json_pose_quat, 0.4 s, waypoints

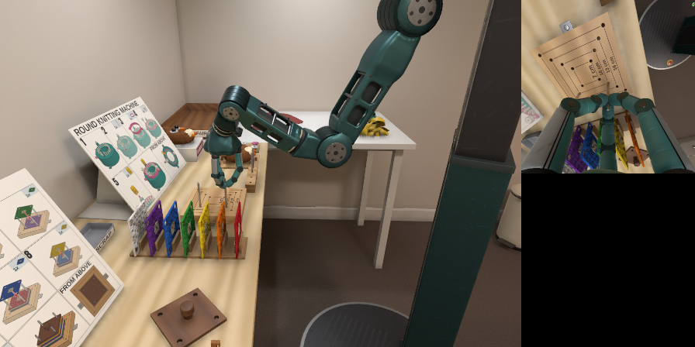R 454 204 106, 0 0 -100, -92 40 0, 1, tips 0 -9 152, 8 4 152, -8 4 152. Base. Camera -50 853 503, 47 -78 -41, -86 -51 -1
{"arm": {"position": [0.454, 0.204, 0.106], "rotation": [0.001, 0.549, -0.836, 0.000], "gripper": 0.001, "thumb": [0.000, -0.009, 0.152], "index": [0.008, 0.004, 0.152], "middle": [-0.008, 0.004, 0.152]}, "base": [0.000, 0.000, 0.000]}

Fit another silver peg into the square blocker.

{"arm": {"position": [0.453, 0.202, 0.091], "rotation": [-0.001, 0.550, -0.835, 0.001], "gripper": 0.003, "thumb": [0.000, -0.010, 0.152], "index": [0.009, 0.004, 0.152], "middle": [-0.009, 0.004, 0.152]}}
